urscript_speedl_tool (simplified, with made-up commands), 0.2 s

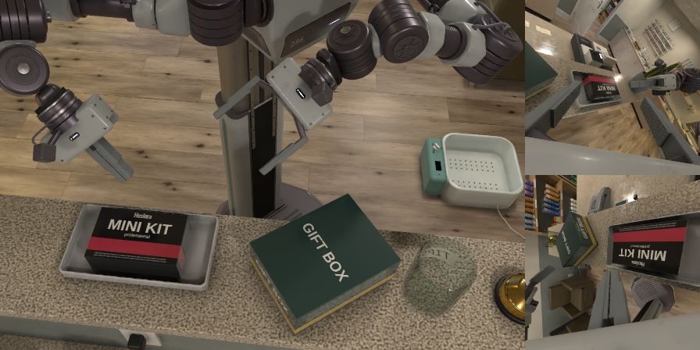R -220 648 458, 59 74 -33, -81 54 -22, 0. L -34 596 498, -77 35 -54, -63 -53 56, 104. Camera 799, -1 81 58, 100 1 0

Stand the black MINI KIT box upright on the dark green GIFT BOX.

right: speedl(in_tool([-0.014, 0.175, 0.005, 0.15, 0.01, 0.72]), a=5)
right: rq_move(255)
left: speedl(in_tool([-0.058, 0.010, 0.188, -0.30, -0.09, -0.36]), a=5)
left: rq_move(0)
